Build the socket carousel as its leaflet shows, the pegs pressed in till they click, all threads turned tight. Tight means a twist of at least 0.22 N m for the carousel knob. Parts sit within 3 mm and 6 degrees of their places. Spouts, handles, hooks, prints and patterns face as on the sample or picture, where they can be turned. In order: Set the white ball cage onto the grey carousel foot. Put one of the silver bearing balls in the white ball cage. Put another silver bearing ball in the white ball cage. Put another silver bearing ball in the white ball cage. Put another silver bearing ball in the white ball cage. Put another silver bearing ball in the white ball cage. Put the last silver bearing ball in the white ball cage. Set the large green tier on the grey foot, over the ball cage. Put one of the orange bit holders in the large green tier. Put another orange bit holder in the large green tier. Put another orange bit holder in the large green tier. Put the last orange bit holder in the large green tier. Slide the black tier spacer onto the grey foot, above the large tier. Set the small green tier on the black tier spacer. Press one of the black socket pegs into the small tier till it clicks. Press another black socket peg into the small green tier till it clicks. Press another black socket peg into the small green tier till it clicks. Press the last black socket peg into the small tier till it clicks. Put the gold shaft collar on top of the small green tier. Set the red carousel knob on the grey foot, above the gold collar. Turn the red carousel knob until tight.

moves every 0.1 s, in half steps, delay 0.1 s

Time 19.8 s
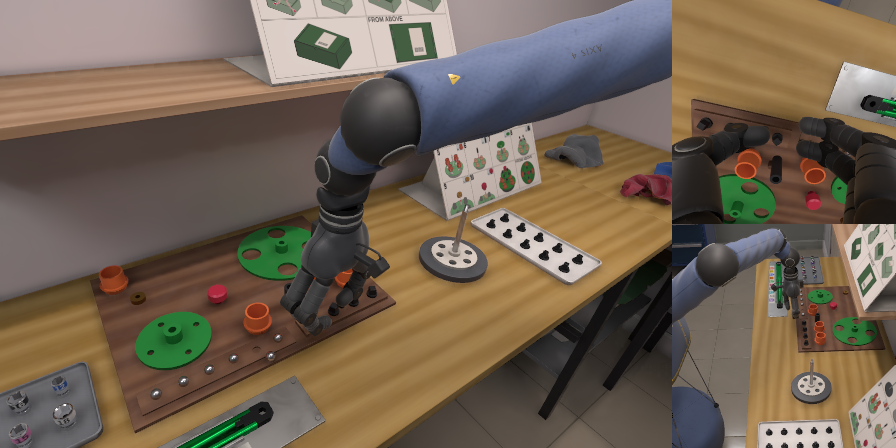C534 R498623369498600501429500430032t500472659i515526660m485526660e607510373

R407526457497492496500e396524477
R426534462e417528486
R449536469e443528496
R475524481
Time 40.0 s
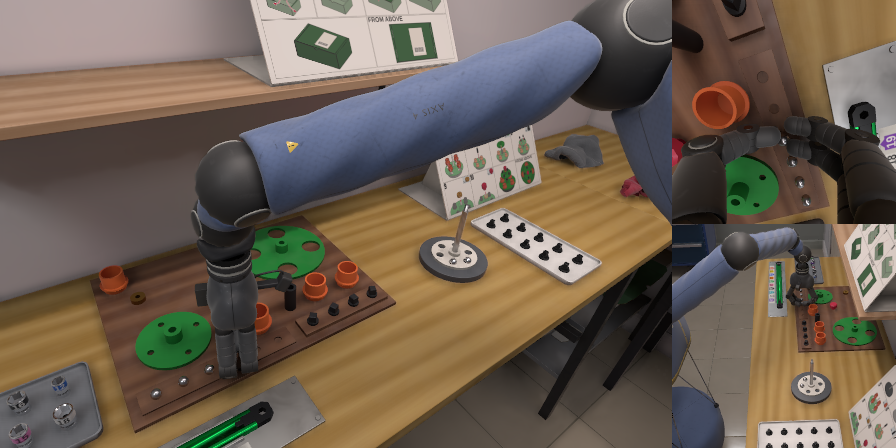C534 R467636362499600500521500402005t500485659i515509659m485514660e576518364

R527430520500516500500t500503499
R543436534500532498500
R559452546500550498500
R566470553500560500500t500503498
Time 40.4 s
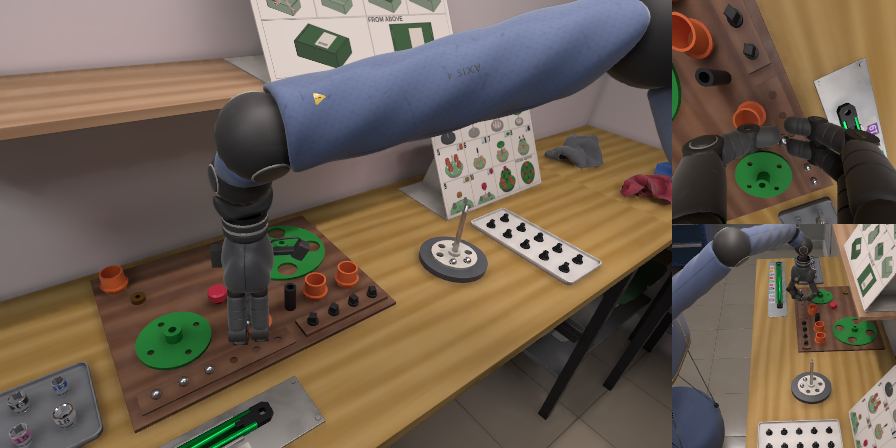C534 R476623368499600499499499400005t500485659i515509659m485514660e587512365

R569484555502564500500t500504498i500499500m500496499
R568490553502566498500e559510542
R566496547500564498500e554512538
R564498549500566498500t500503498m500495498e554518538
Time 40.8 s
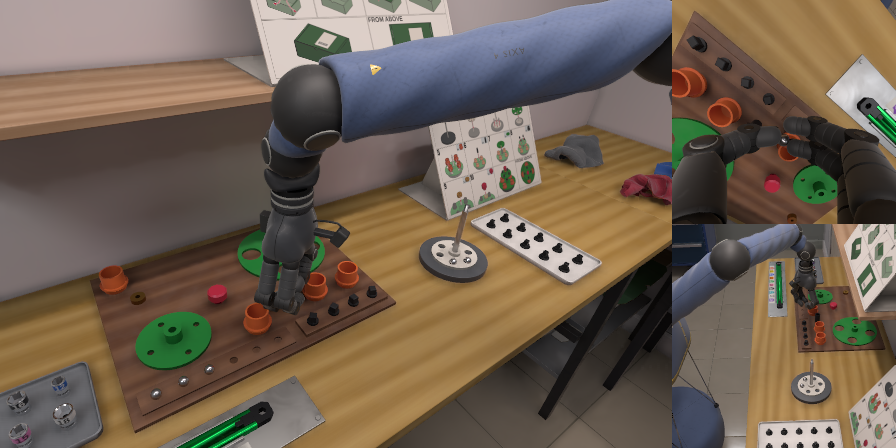C534 R491621380499600500453499412004t500485659i515508659m485515661e601514375

R562502548500564498500e550506523
R560500548502566498500e550494511
R559496544502564498500e549500517
R559498544500566498500e550514527
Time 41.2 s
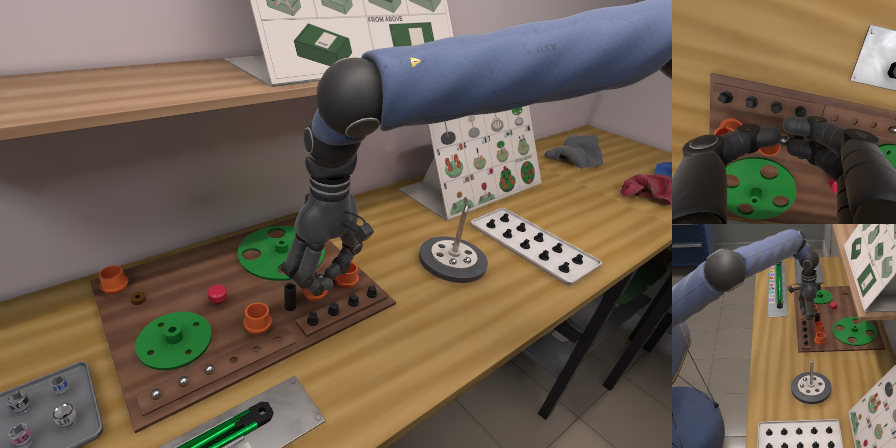C534 R504621390499600500418500443004t500485659i515508659m485514661e613514379

R557500546500566500500e551506517
R557500546502564498500e547496505
R559498544502564498500e548502511
R559498544500564498500e550514521
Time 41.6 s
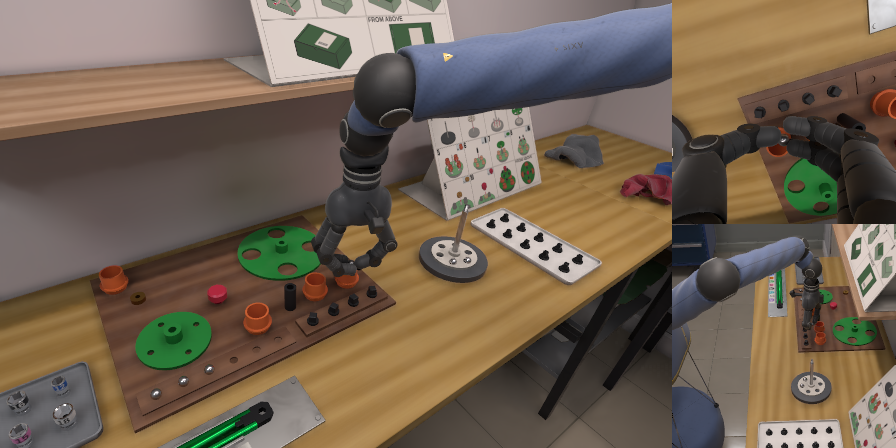C534 R517622401500600500401500488004t500485659i515508659m485514661e625515382

R560500548500566500500e552516521
R560500548502566500500e547498505
R561498546502566498500e545496501
R561496546502566498500e548510511
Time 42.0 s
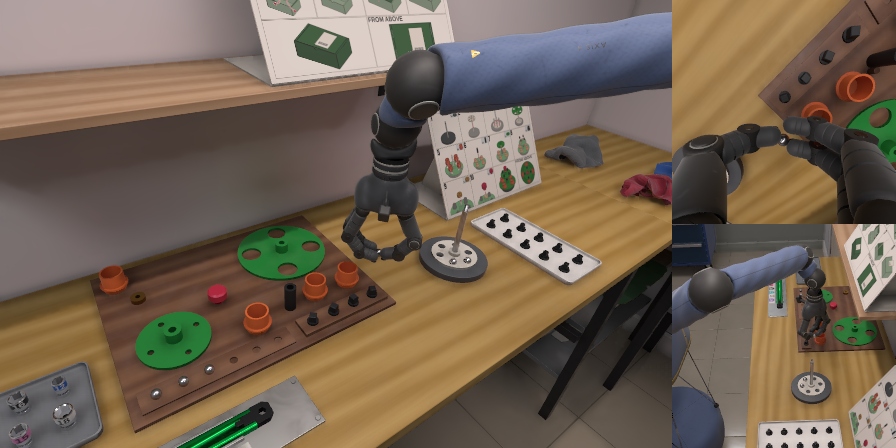C534 R530622411500600500407500536004t500485659i515508659m485514661e636515384

R564500549500564498500e551524519
R566502553500564500500e554526520
R570504552502564500500e557526518
R574508550502564498500e557528518
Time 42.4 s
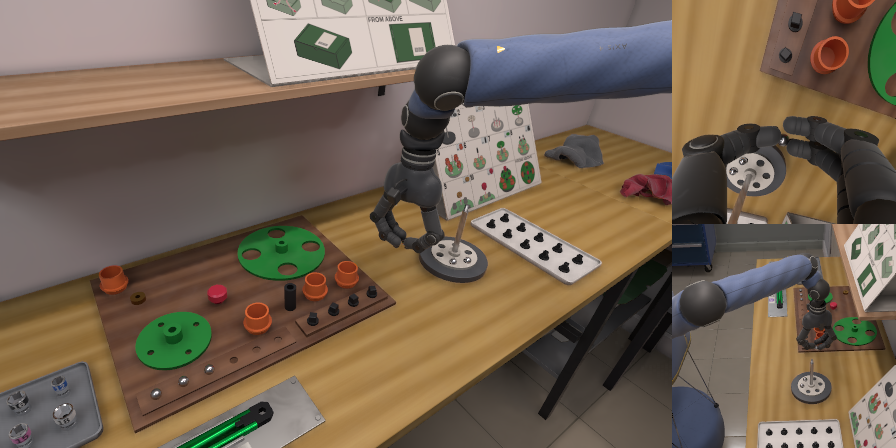C534 R544623422499600500434500575004t500485659i515508659m485514661e648520387

R575516543502554498500e555530518
R570524538502540498500e555530516
R562532523500522500500e550528513
R552536511
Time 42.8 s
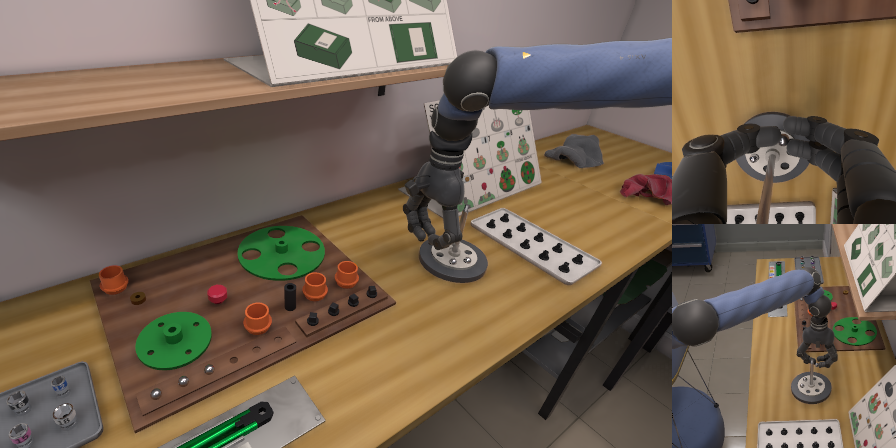C534 R560628431500600500460500592004t500485659i515508659m485514661e661526390

R531524502
hold
R498498498502500498500
hold
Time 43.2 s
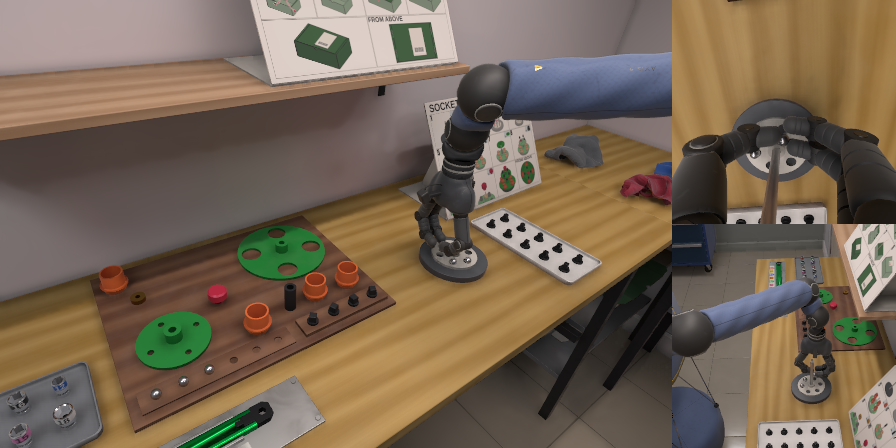C534 R564632431500600500460500592004t500485659i515508659m485514661e664527391

R500500498
R499510496
R499520496
R499522496
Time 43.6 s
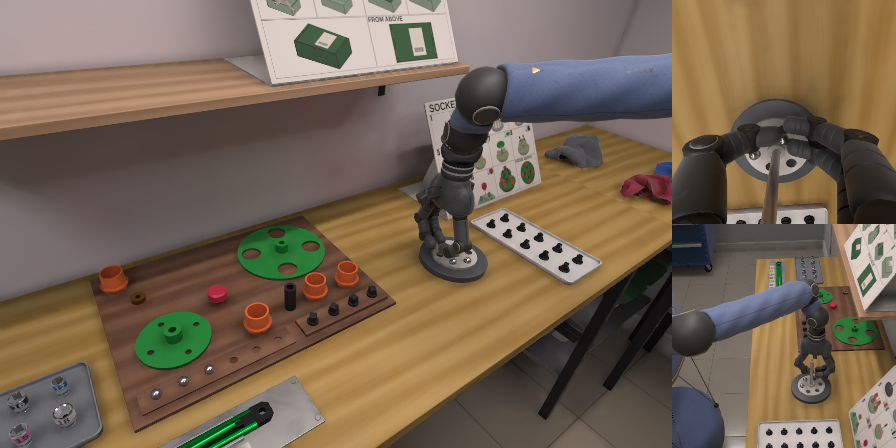C534 R564635431501600500460500592004t500485659i515508659m485514661e664529392

R499516496
R499506496
hold
R500498498
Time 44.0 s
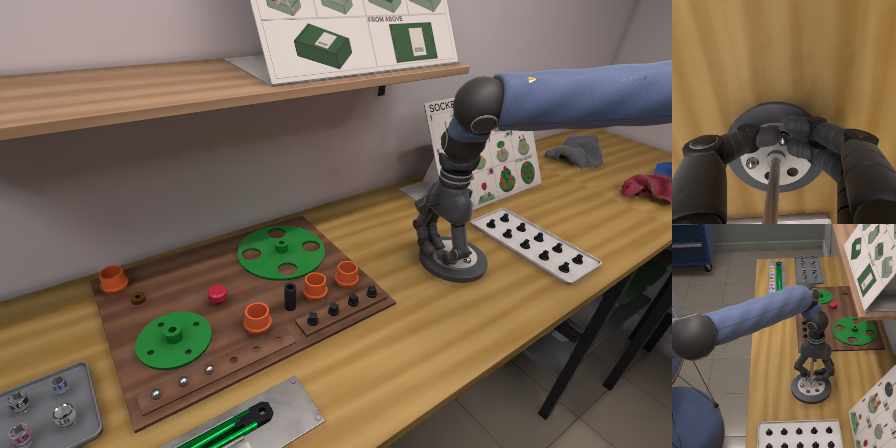C534 R564637431501600500460500592004t500485659i515508659m485514661e664530392

hold
Rt500503498m500497499
R500496498t500501500m500499500
R500494498t500499500i500501500m500501500
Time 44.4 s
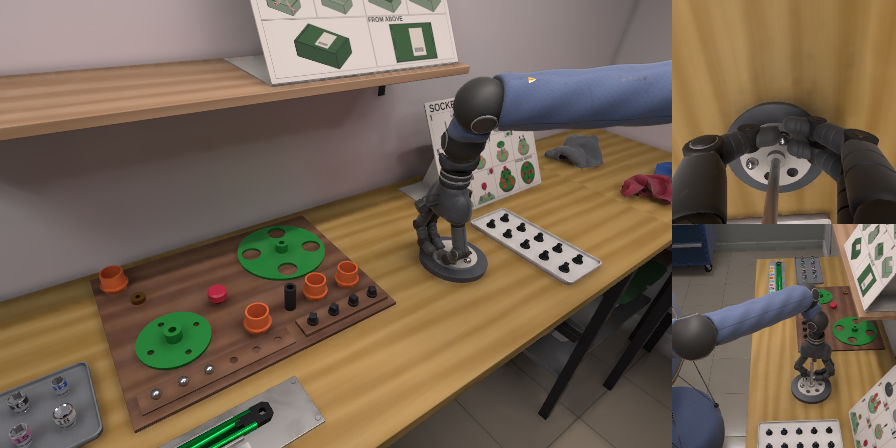C534 R564637431501600500460500592004t500485659i515508659m485514661e664530393

Rt500497500i500503500m500502500
R500494498t500496500i500504500m500504500
R500488498t500495500i500508500m500506500
R497478494t500491500i500513501m500509500
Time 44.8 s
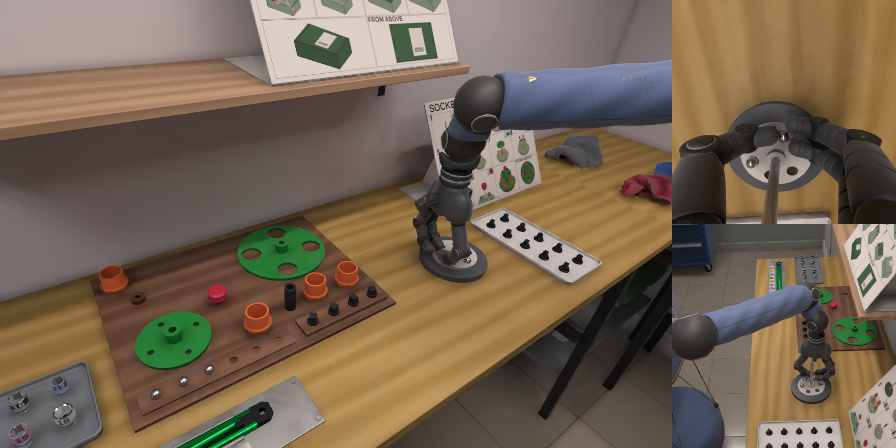C534 R564636431501600500460500592012t500481659i515512659m485518661e664530392

R482464485t500493499i500512501m500507499e487482492
R461452471500498500500m500504499e472474488
R443448456500484500500e456470486
R432456447500466500500e447472486
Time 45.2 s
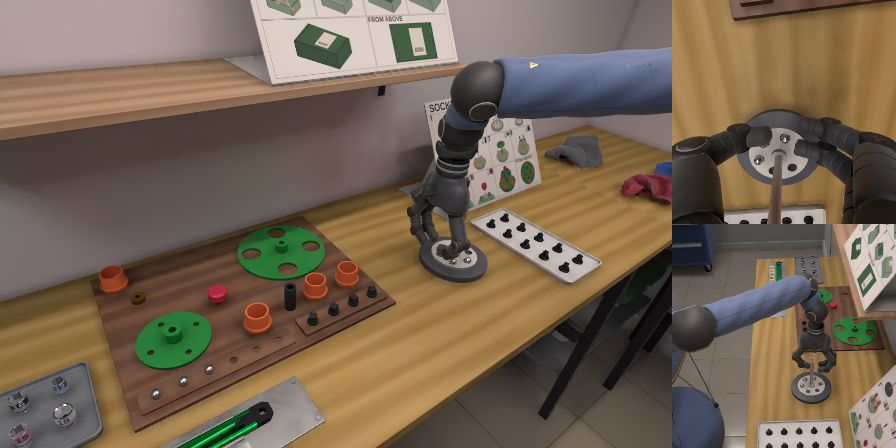C534 R557628426500600501456500590028t500474658i515524660m485524660e659524390

R423464443500450500500e439470485
R418474439500440500500e433472486
R420484439498438500500e435478487
R423490441498436500500e435482487
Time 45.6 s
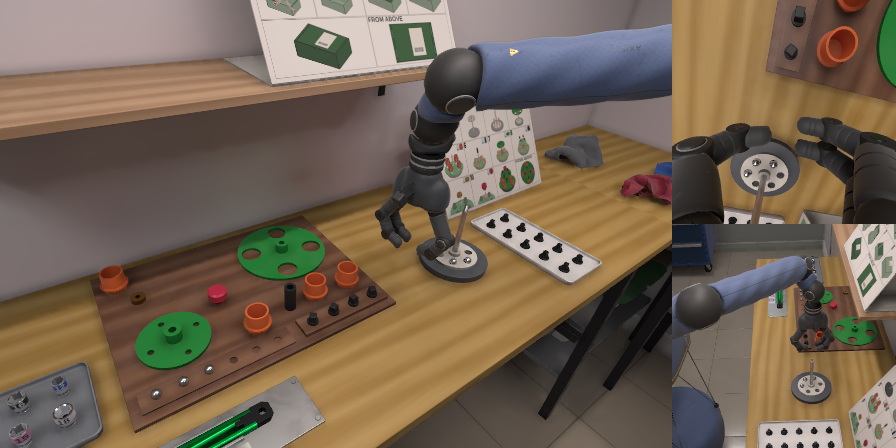C534 R540622414501600501424500565028t500474658i515524660m485524660e645517386

R425494444498436502500e437486487
R427496444500436502500e439486485
R429498446500436502500e439486483
R431496445500436500500e439486481
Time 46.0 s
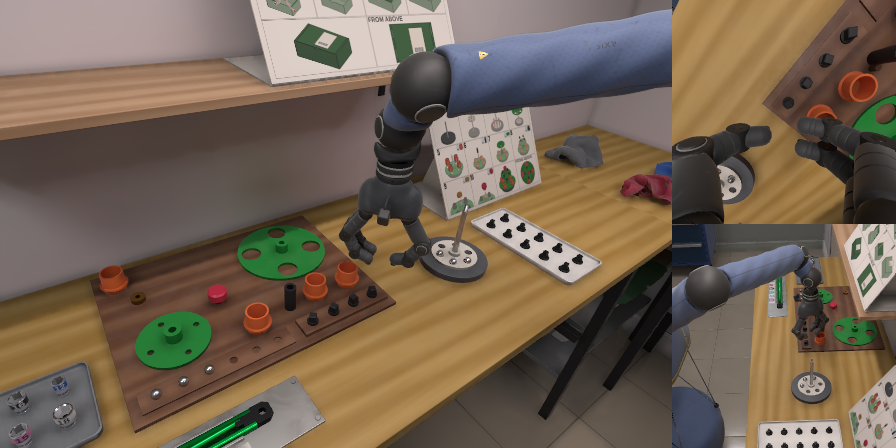C534 R524622402500600501402500522028t500474658i515524660m485524660e631513381

R432496447498436500500e438488479
R430496448498434502500e438488477
R432496449500436502500e440488477
R432496447500436502500e437488473
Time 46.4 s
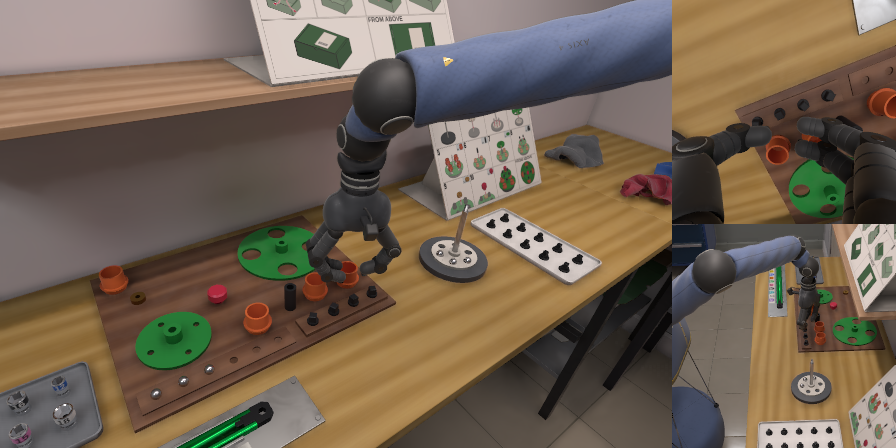C534 R509622392500600500403500475028t500474658i515524660m485524660e617509375

R432498447500436500500e435488469
R430498448498436500500e435490467
R427498446498436502500e434490465
R427498446500436502500
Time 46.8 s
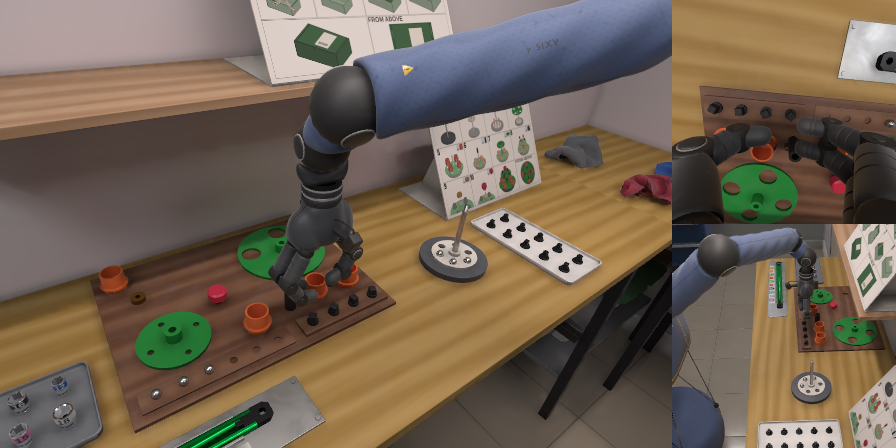C534 R494622381500600500426500433028t500474658i515524660m485524660e603506367

R425496442500436502500
R424498440500436502500
R420504439500436502500e424498449
R418510437498438500500e421502445
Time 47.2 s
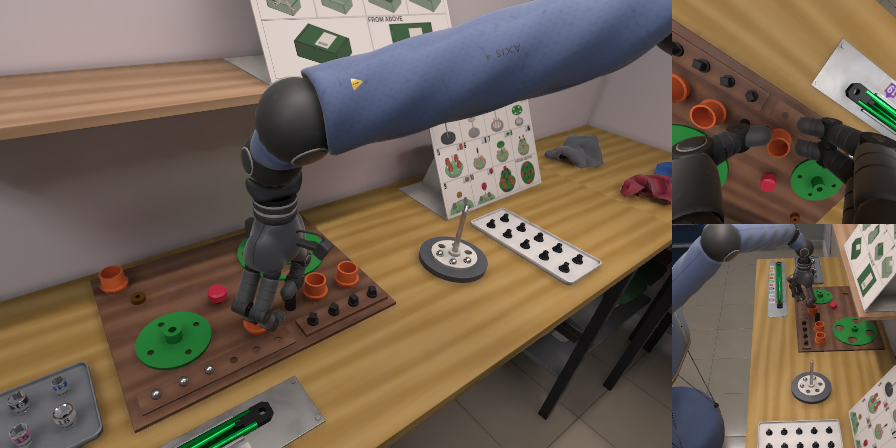C534 R478622369500600500465500406028t500474658i515524660m485524660e587504357

R420518439498448500500
R425526444500460502500
R439536454500478502500
R454538464
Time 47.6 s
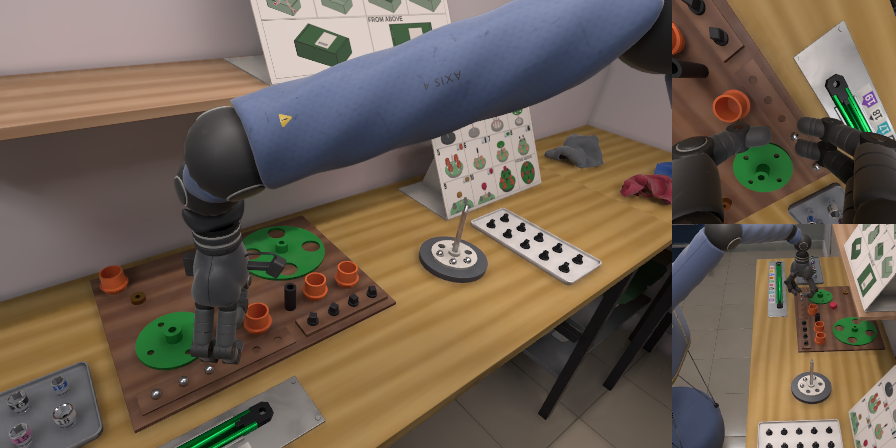C534 R462628358500600500494500400028t500474658i515524660m485524660e572507348

R475526481
hold
R502498498500500502500
hold
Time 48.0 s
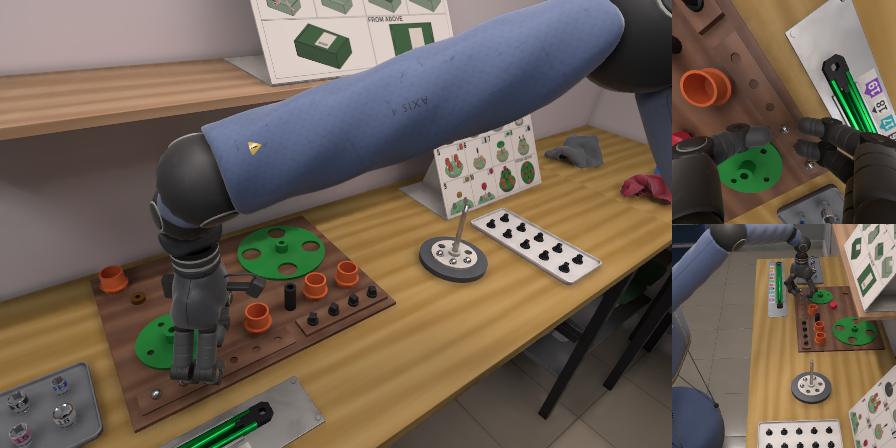C534 R459631355500600500495500400028t500474658i515524660m485524660e568510348

R502500498t500505500i500496500m500496500
R499520496t500506500i500495500m500495500
R497538496i500495500m500495500e486520512
R498538498t500503500i500495500m500495500e485520510
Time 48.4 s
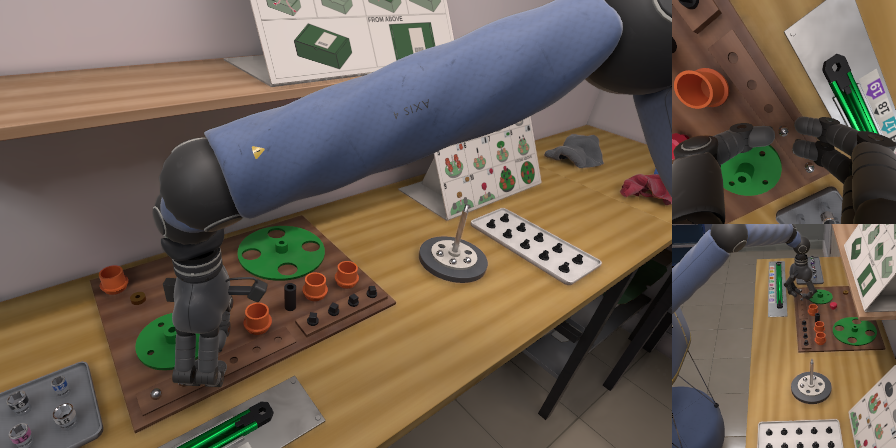C534 R459636355500600500495500400019t500479658i515520660m485520660e567512350

R500524498t500502500i500495500m500495500e491514509
R502512498t500503500i500495500m500495500
R500506498t500503500i500495500m500495500
Rt500504500i500495500m500495500
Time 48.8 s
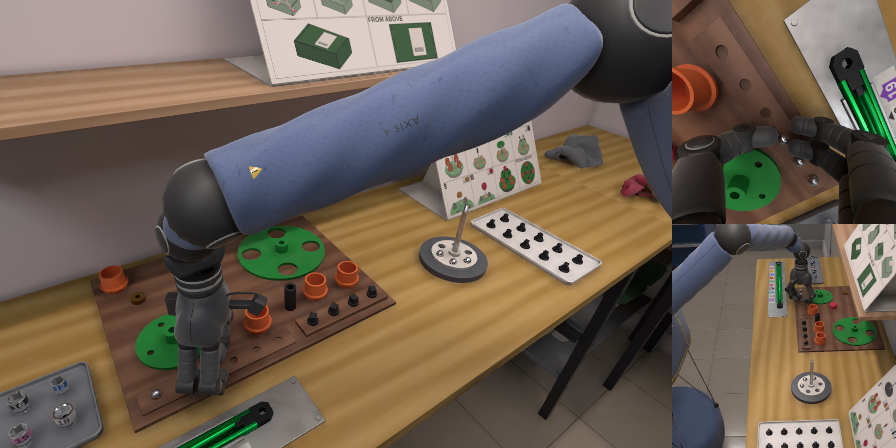C534 R458640355500600500495500400010t500482659i515514660m485515660e566513351

Rt500504500i500495500m500495500
Rt500504500i500495500m500501500
R502498500t500500499i500498500m500499500
Rt500501498i500500499m500497498
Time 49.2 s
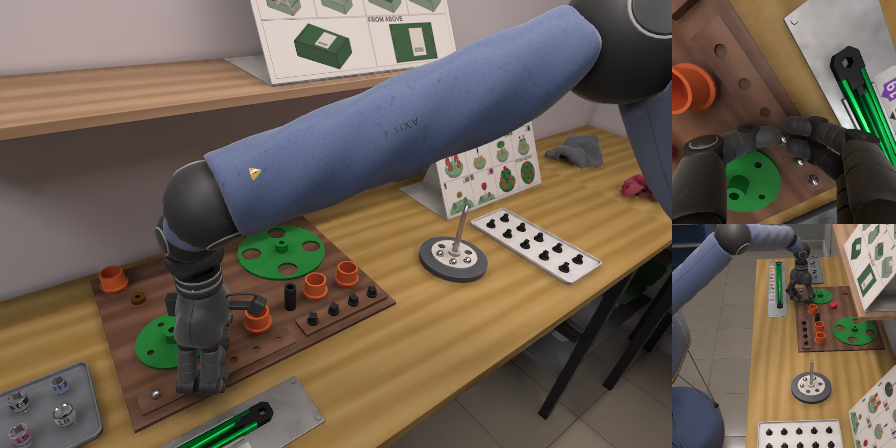C534 R458640355500600500495500400005t500485659i515509660m485514661e566514351

Rt500502498i500500499m500495498
R500496498t500501499m500496498
R500490498m500497499
R504480499i500501500
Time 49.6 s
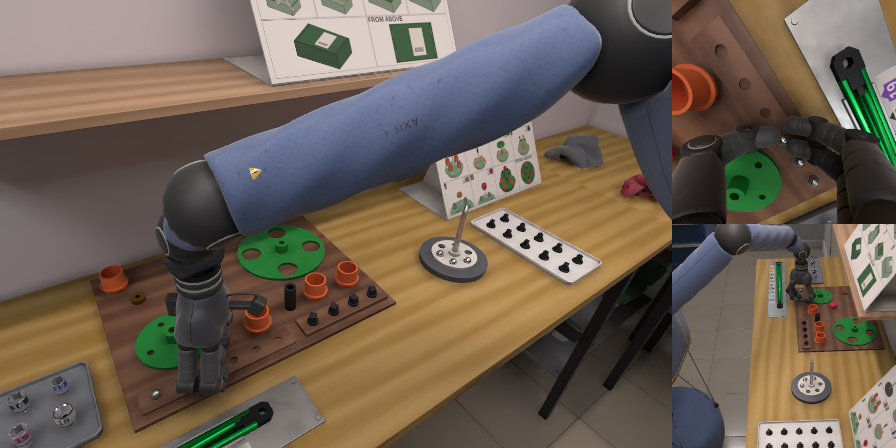C534 R458639355500600500495500400006t500484659i515509659m485513660e566513351

R517464508
R533450519
R555440528500498500500
R572436536500496500500e572456508
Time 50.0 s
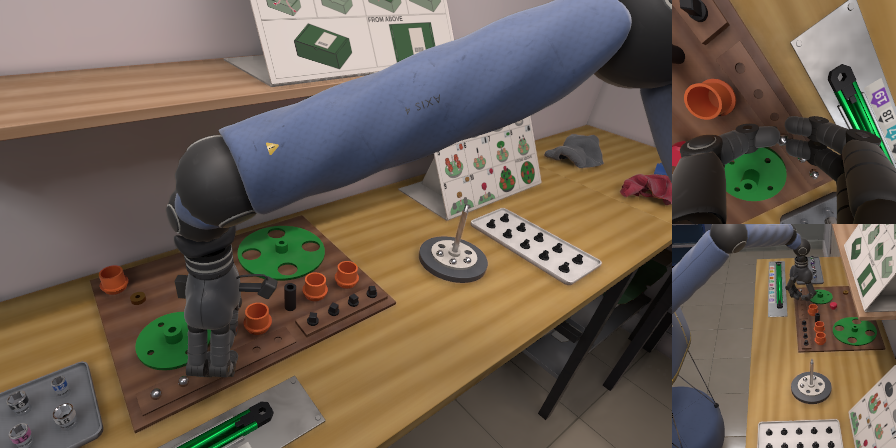C534 R465630359499600500495500400006t500484659i515510659m485513660e575507351

R585444540500494500500i500499500e580458510
R591456541500492500500t500503499m500497499e585462514
R595470541500490498500e584470518
R597478540500488498500i500499499m500496498e582474518
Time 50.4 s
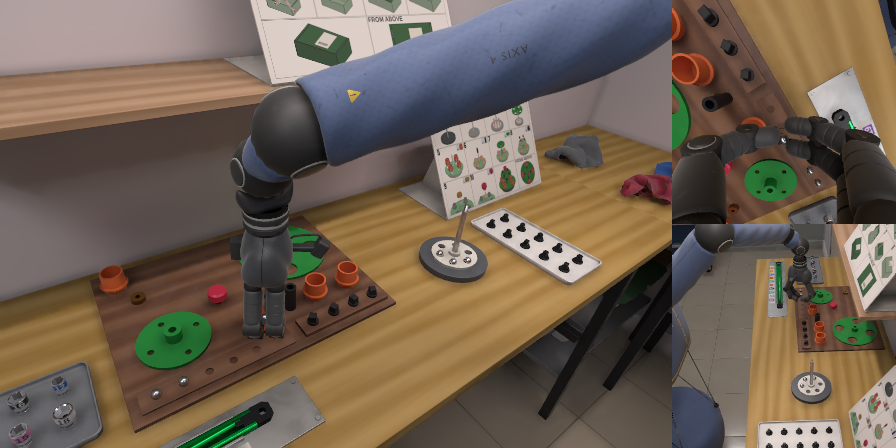C534 R484621368499600500501500400005t500484659i515509659m485514661e594498354

R599486540500488498500t500503498e583478516
R599490540500488498500i500499500m500495498e583482514
R601492540500488498500i500499500
R599494538500488498500e588504537
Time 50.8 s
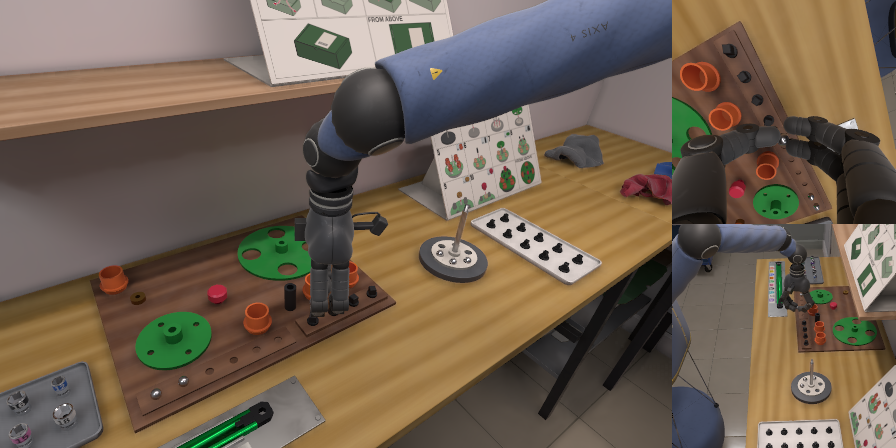C534 R506619377499600500510500401005t500484659i515509659m485513661e613494357

R601494540500488498500e593512543
R601494542500488498500e596522548
R599492538500486498500e595522539
R601494538500486498500e597530540
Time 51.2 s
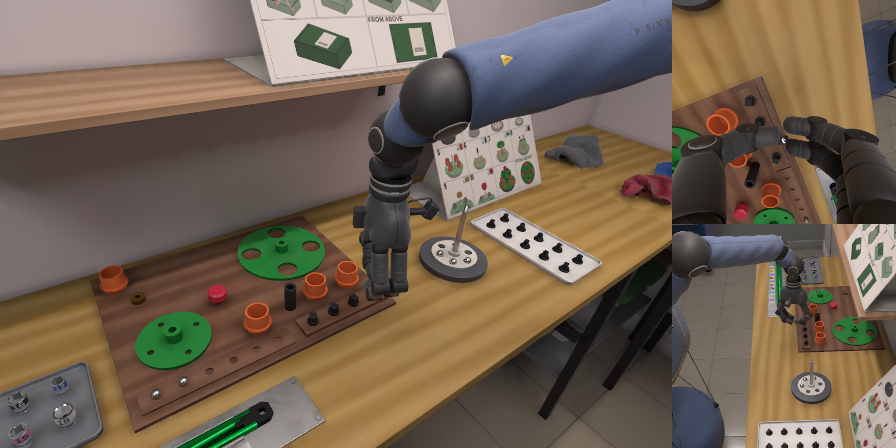C534 R528618386499600499519499402005t500484659i515508659m485513661e635498367

R599492538502486498500e594528533
R599492540502486498500e596536536
R599492540500488498500
R601494540500488498500
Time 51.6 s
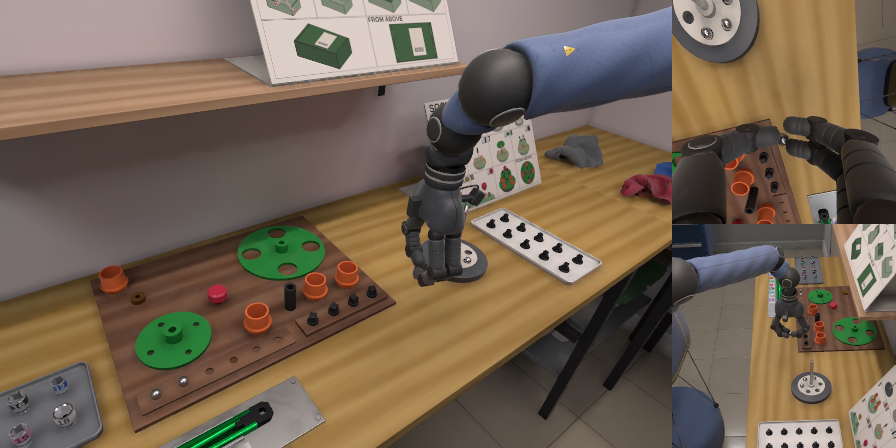C534 R549617395499600499529500404005t500484659i515508659m485513661e657504373

R599492538502488498500e588524507
R597492538502488498500e589536515
R601494542500488498500e586532508
R599494544500488498500e580522492
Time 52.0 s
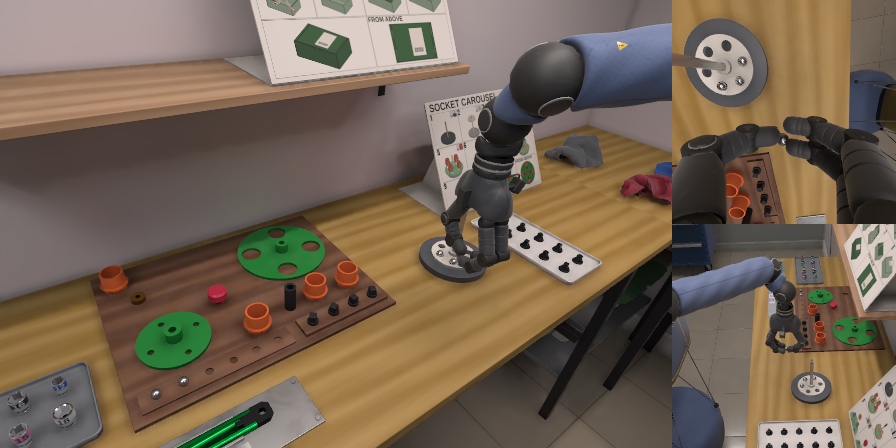C534 R571616403499600499538500407005t500484659i515508659m485513661e677510374

R596496547502488498500e571518488
R589504556502488498500e560520493
R567518571502490498500e535522505
R540534581502490498500e505524519
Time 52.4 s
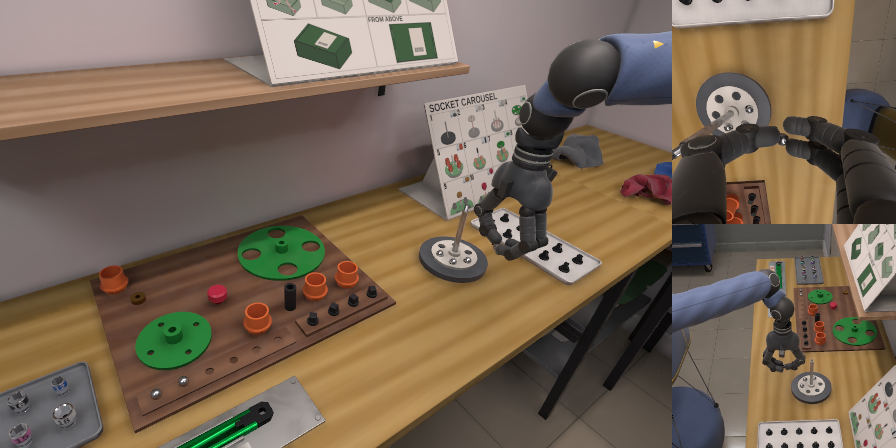C534 R590618416499600499546500411005t500484659i515508659m485513661e690514372

R502548585502492498500e471524535
R474552583e446524544
R459548567e437522542
R461536548502500500500
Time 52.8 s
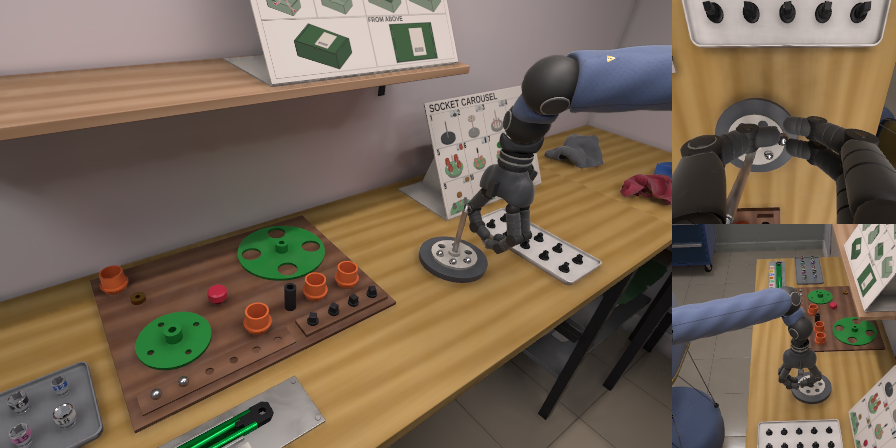C534 R587629432500600498549499413005t500484659i515508659m485513661e681519380

R473518524
hold
hold
hold
